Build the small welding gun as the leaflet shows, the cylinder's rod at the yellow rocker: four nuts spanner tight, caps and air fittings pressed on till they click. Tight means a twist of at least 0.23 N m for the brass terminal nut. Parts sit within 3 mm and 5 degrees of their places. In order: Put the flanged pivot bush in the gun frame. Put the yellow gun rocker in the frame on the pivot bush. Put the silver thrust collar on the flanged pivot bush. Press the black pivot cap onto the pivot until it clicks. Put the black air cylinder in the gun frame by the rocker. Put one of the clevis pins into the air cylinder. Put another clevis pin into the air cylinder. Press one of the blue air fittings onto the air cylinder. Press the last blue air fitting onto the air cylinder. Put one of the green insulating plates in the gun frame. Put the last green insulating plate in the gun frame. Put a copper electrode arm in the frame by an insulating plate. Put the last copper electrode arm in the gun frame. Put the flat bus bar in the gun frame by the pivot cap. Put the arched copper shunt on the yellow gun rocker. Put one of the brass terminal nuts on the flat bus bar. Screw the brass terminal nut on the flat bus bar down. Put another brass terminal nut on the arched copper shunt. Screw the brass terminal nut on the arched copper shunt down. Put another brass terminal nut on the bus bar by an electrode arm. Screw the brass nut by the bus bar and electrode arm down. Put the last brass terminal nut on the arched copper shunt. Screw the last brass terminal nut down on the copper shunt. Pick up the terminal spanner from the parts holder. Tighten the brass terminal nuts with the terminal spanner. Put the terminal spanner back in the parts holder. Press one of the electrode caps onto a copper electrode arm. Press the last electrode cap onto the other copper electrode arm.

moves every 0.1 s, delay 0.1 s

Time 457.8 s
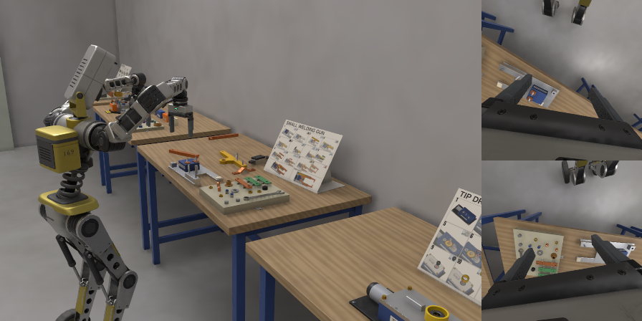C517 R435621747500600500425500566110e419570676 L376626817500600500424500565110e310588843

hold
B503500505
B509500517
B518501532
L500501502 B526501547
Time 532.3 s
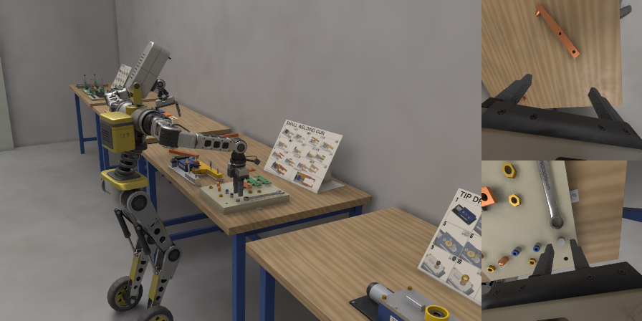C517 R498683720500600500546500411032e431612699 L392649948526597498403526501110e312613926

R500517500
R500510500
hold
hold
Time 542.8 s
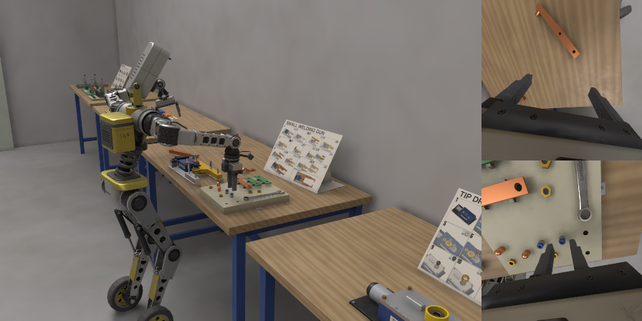C517 R491680732500600501547501412030e429609698 L393648948526597498403526501110e312614926

hold
hold
R499509500
R498517500
R499520500e503505500
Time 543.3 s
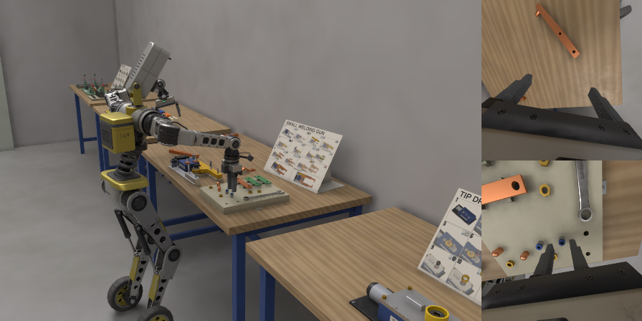C517 R491683732500600501547500412030e430609698 L393649948526597498403526501110e312614926

R500519500
R500512500
hold
R500500500
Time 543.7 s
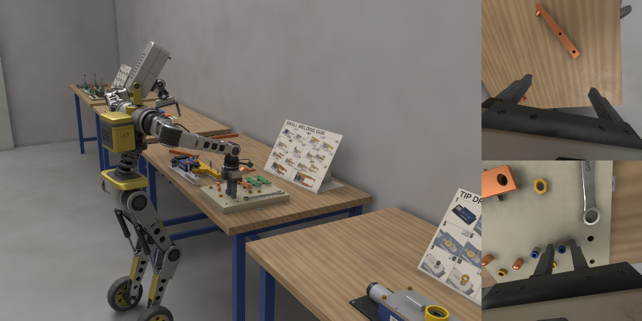C517 R490689732500600500547500412030e431611699 L393649948526597498403526501110e312613926

R500500500499500499470
hold
R500500500500500500500
hold
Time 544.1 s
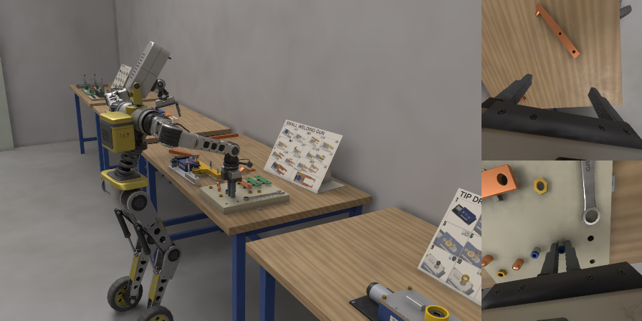C517 R490689732501600500547500412014e431610699 L393649948526597498403526501110e312613926

hold
hold
R500492500
R500484501
R498477507
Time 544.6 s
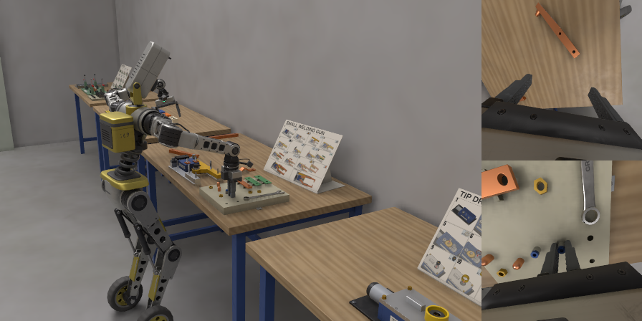C517 R491687732501600500547499412014e430610698 L393648948526597498403526501110e312613926

R496475515
R492481530
R488490545
R486495551e522507507
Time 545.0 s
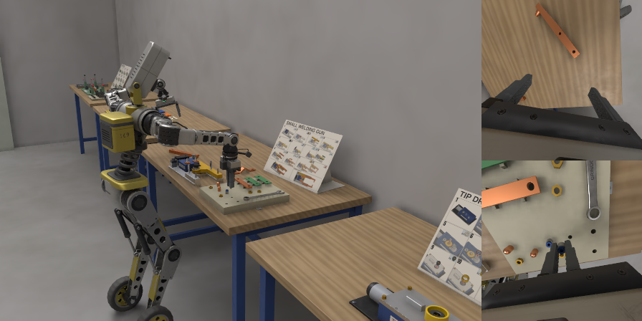C517 R488678742501600500547499412014e432610699 L392648948526597498403526501110e312613926

R486496551e526510509
R486496551
R486497551501499500500
R485497551
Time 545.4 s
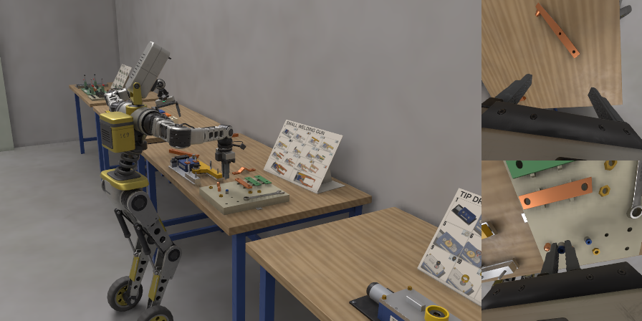C517 R481676765501600500547499412014e445614705 L393648948526597498403526501110e312613926

R485496550
R484496550500499501500
R482497550
R481497549
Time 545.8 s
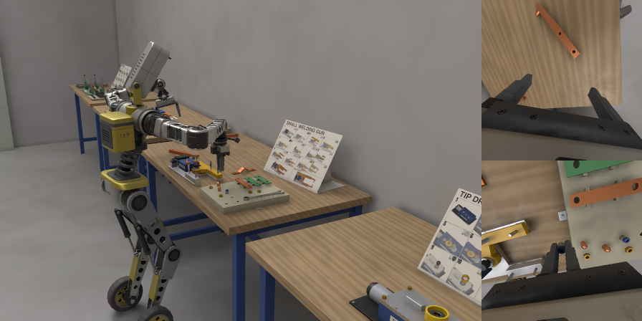C517 R474674787500600500548500412014e463619719 L393648948526597498403526501110e312613926

R479496548
R475496547e531509549
R472496545500499500500e527507552
R469496542e522506555
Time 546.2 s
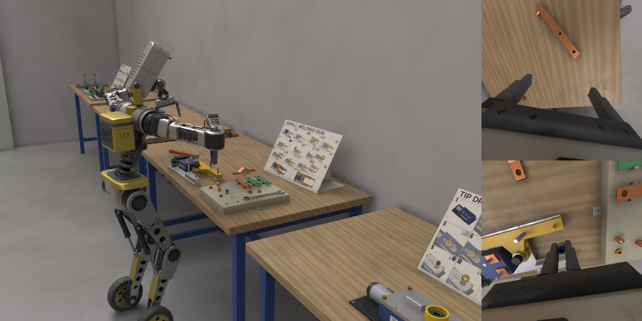C517 R464672808500600500549499413014e477624741 L393648948526597498403526501110e312613926

R466497540e517505557
R464497539e512503559
R463497538
R463497537501499500500
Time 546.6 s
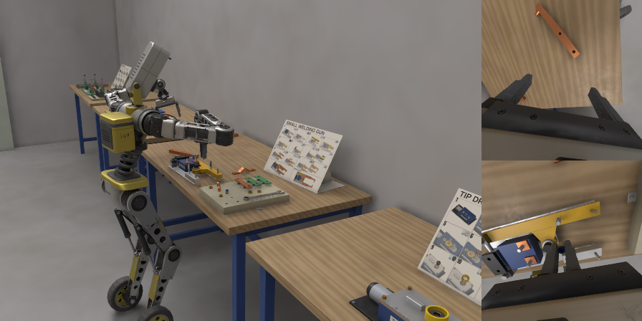C517 R448671826501600499549499413014e483625767 L393648948526597498403526501110e312613926

R462498537
R461499537
R462501536
R462505536
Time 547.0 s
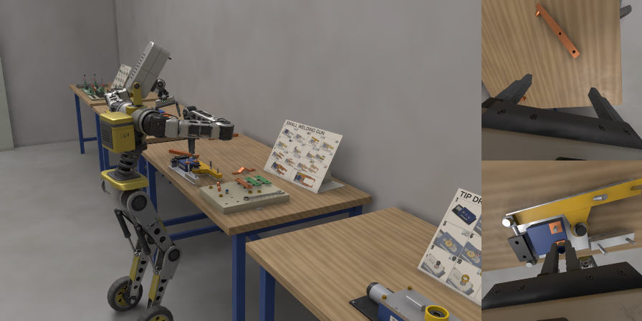C517 R431670843501600499550499413014e478626794 L393648948526597498403526501110e312613926

R463509535501499501500
R470511528
R479512520
R489508511
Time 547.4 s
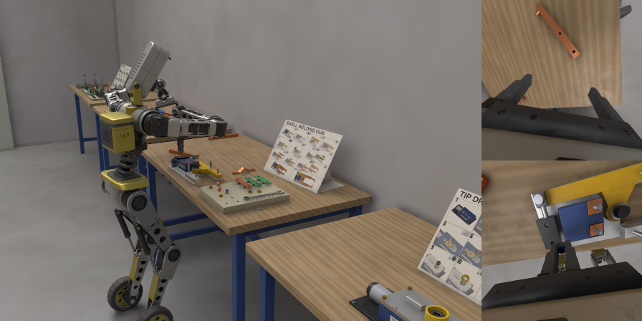C517 R417674856500600500551499414014e470629810 L392649948526597498403526501110e312613926

R496503505
R499501501
hold
R500500500
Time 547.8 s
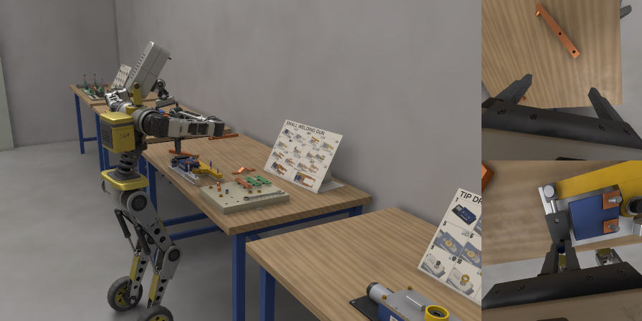C517 R415676858500600500551500414014e469629811 L393648948526597498403526501110e312613926

hold
hold
R500500500
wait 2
R500505500500500499500
R500510499
R500511499
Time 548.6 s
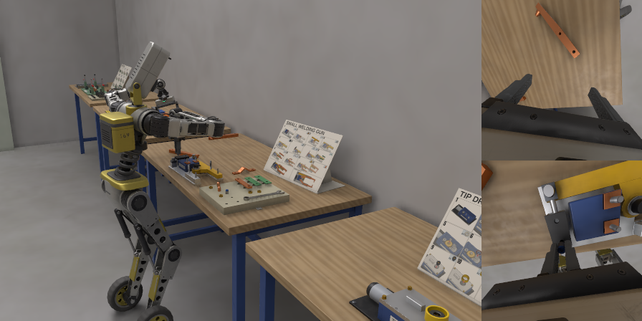C517 R415678858501600500551500414014e469630812 L393649948526597498403526501110e312613926

R500509500
R500506500
hold
hold
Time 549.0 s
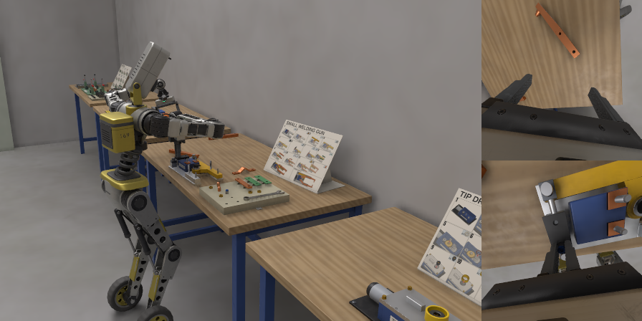C517 R415681858501600500551500414014e469632811 L393648948526597498403526501110e312613926

R500503500
R500506500
R500509500
R500512500
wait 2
